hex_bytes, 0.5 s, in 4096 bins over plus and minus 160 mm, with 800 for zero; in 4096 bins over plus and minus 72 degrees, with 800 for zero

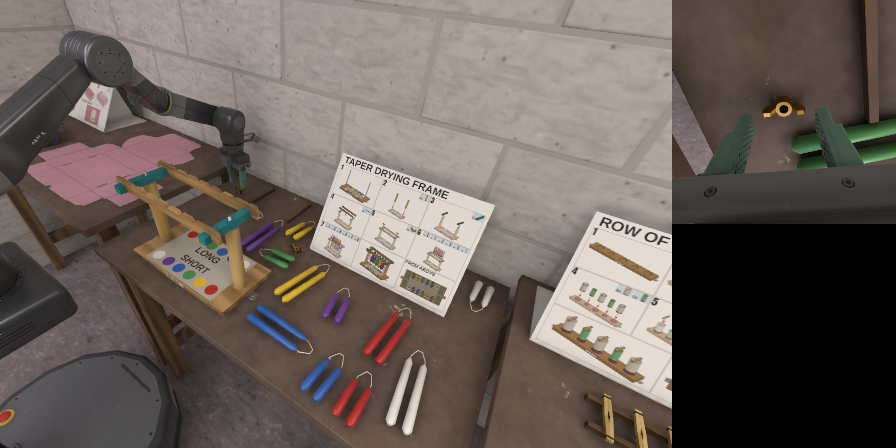R -311 600 997, 0 100 0, 76 0 -65, 53. Base. Camera 649, 5 61 79, 100 -8 0

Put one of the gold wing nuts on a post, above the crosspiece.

7FE80891180080080084D800800800
